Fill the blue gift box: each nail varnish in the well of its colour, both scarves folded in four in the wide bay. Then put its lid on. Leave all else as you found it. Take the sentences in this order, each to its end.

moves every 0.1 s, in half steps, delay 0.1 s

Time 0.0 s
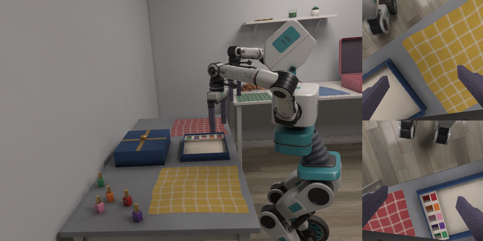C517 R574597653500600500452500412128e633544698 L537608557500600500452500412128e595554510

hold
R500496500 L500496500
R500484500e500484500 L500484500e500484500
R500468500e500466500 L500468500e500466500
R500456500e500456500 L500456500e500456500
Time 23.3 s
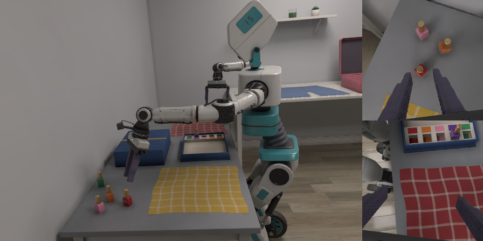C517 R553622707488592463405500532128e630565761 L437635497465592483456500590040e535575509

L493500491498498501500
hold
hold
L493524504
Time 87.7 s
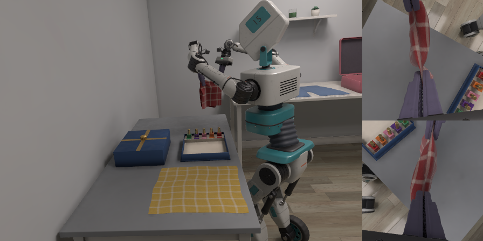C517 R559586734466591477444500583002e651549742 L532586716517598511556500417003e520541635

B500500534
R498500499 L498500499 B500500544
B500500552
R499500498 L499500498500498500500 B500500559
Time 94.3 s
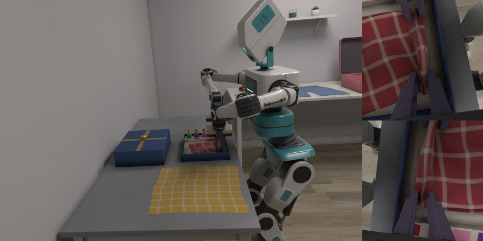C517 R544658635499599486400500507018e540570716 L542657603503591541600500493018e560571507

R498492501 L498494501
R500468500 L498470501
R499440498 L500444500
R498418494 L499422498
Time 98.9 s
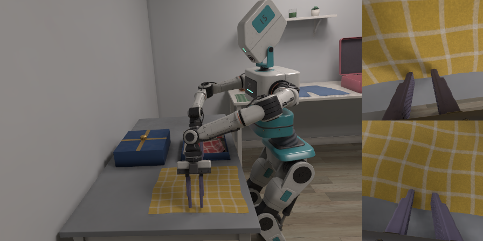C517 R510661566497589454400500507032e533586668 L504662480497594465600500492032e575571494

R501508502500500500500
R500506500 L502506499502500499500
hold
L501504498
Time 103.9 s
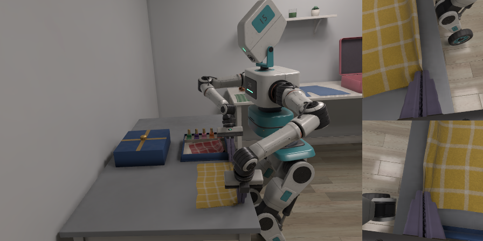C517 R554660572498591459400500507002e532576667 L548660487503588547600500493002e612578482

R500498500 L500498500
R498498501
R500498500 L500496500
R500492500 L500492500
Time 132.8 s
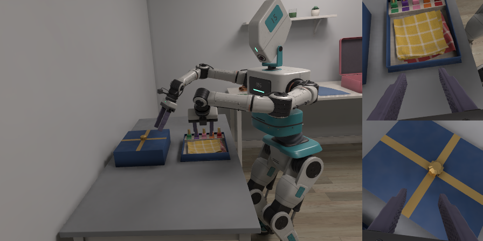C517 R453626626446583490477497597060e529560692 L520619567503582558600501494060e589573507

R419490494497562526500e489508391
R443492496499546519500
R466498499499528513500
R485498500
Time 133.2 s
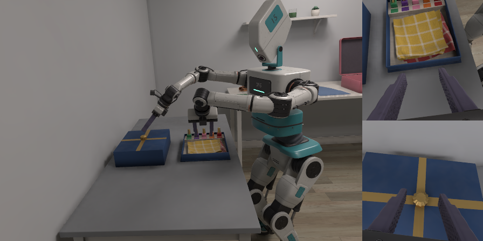C517 R438624624434574513519500598060e528562673 L520619567503582558600500494060e589573507

hold
hold
R499502498500500500500
hold
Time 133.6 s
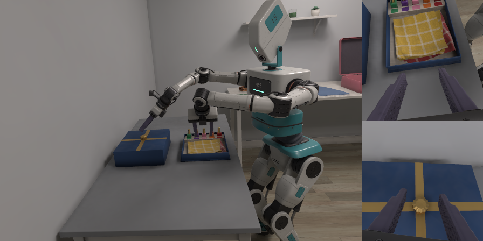C517 R437624625433573514521500598060e528563673 L520619568503582557600500494060e589573507

hold
R501522502
R499544504
R497550505
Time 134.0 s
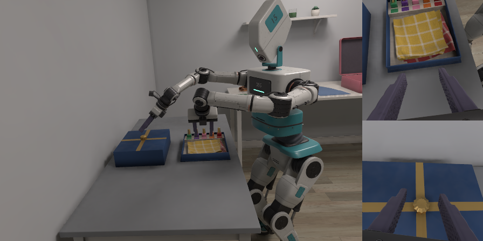C517 R437628625433573514521500598060e528565673 L520619568503582558600500494060e589573507

R497544503
R500538500
R500532500
R500518500
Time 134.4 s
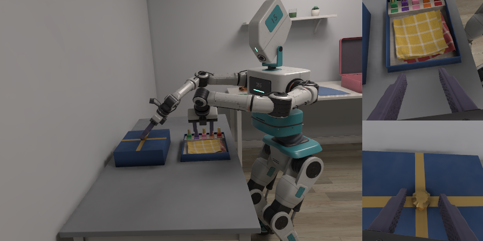C517 R436637625433573514521500598060e527569672 L520619568503582557600500494060e589573507

hold
hold
R501500502500500500460
R501500502500500500460
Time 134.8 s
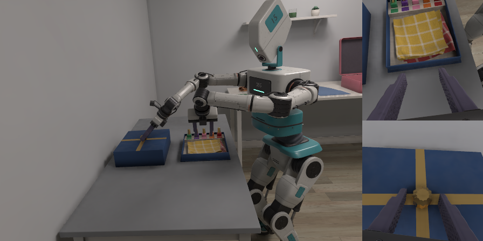C517 R437638625433573514521500598060e527570672 L520619568503582558600500494060e589573507

R500500500500500500460
hold
hold
R500500500500500500460
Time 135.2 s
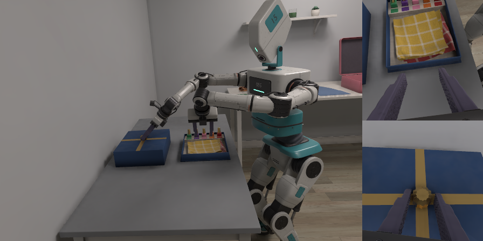C517 R437638625433573514521500598035e527570672 L520619568503582558600500494060e589573507

R498500501500500500490
R498500501500500500490
R500496500500500500490
R500472500
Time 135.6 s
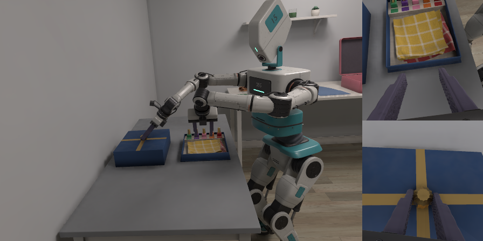C517 R436638625433573514521500598035e527570672 L520619568503582558600500494060e589573507

R500444500
R500426500
R500420500
R502416499
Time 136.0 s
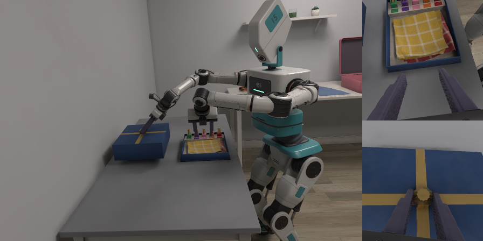C517 R436624625434573514521500598035e528563674 L520619568503582558600500494060e589573507

R508420500
R539444499
R573470502e511454545
R597488503
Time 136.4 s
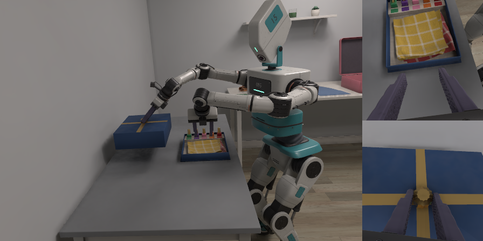C517 R445612625433573514521500598035e530554679 L520619568504582558600500494060e589573507

R607498503
R611504501
R611504501
R611502503e512476521
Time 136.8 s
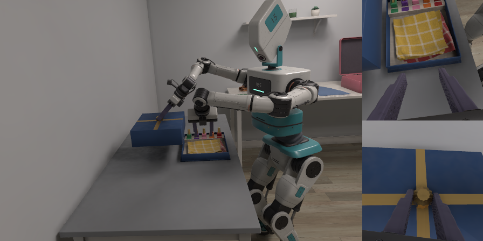C517 R468612626433573514521500598035e532548688 L520619568504582558600500494060e589573507

R611502501e513476515
R611502501e510480507
R611504501e508482500 L500500500
R611504501e506482492
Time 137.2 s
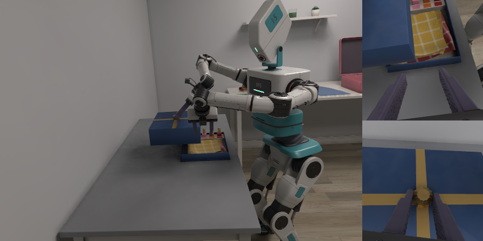C517 R492612627433573514521501598035e534544690 L520619568504582558600500494060e589573507

R611504501e506482484
R611502501e505482474
R606502501e505482467
R587502500e505484465
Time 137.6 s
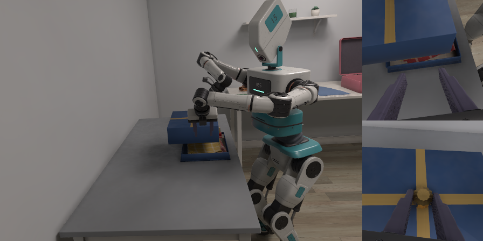C517 R518612627433573514521500598035e536540685 L520619568504582558600500494060e589573507

R563504501e504490470
R534502501
hold
hold
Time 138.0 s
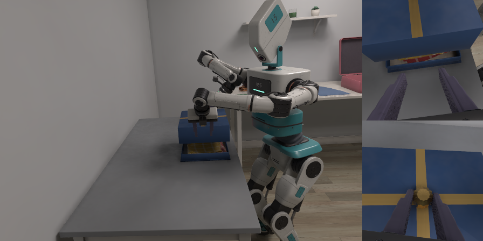C517 R524613627433573514521500598035e536538681 L520619568503582558600500494060e589573507

hold
hold
R502522499500498500500
R502544499
R500556500
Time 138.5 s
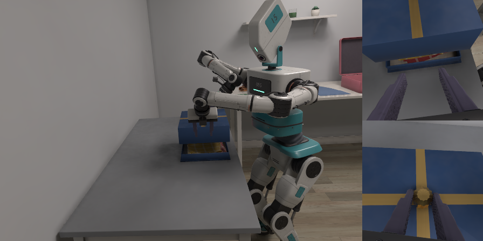C517 R524616627433573514520500598035e535541679 L520619568503582557600500494060e589573507

R500554500
R500546500
R502538499
R502532499
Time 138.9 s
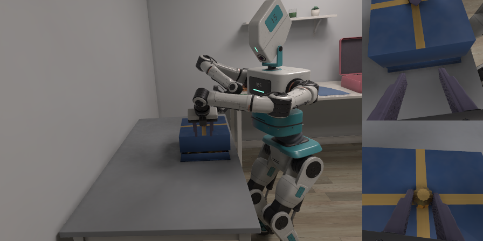C517 R524627627433573514520500598035e532547676 L520619568503582557600500494060e589573507

R500528500e497510488
R500526500
R500526500
R500526500
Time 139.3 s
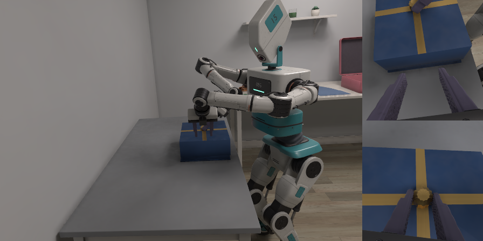C517 R524633627433573514520500598035e531550673 L520619568503582557600500494060e589573507

R502524499
R502514499
hold
hold
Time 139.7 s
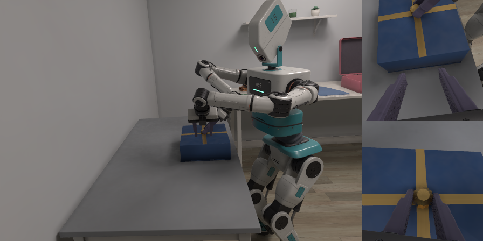C517 R524637627433573514520500598035e531552672 L520619568503582557600500494060e589573507

R500502500500500500525
R500498500
R500476500
R501450502
R502430514
R500422529e520448557
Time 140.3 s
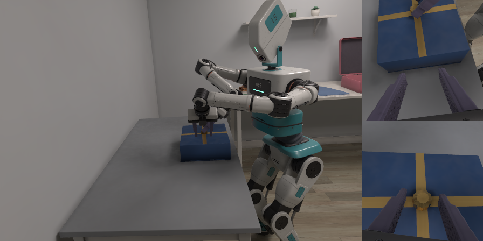C517 R524630628433573514520500598060e532547677 L520619568503582558600500494060e589573507

R500420552
R502426566
R501442560
R500460542
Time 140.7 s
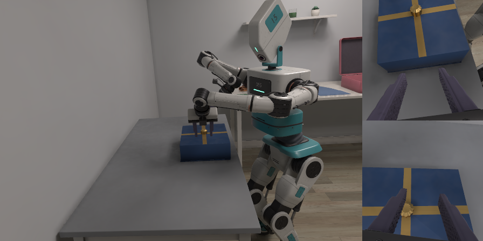C517 R524614639433573513520501598060e538539695 L520619568503582558600500494060e589573507

R500482521
hold
hold
hold
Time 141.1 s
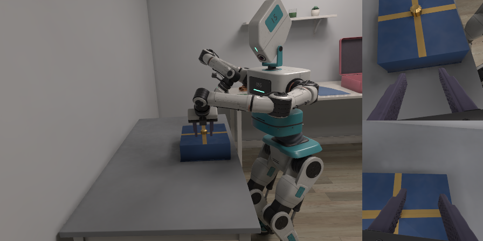C517 R524610643433573514520500598060e539538699 L520619568503582558600500494060e589573507

R500500500
hold
hold
hold
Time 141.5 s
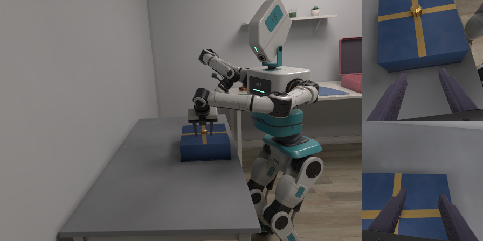C517 R524610643433573514520500598060e539538699 L520619568503582558600500494060e589573507

hold
hold
hold
hold
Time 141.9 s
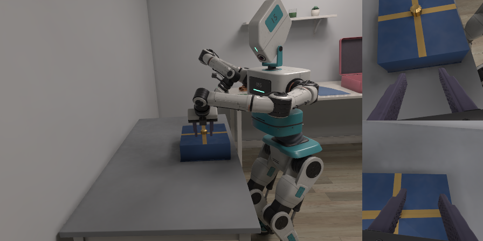C517 R524610643433573514520500598060e539538699 L520619568503582558600500494060e589573507

done
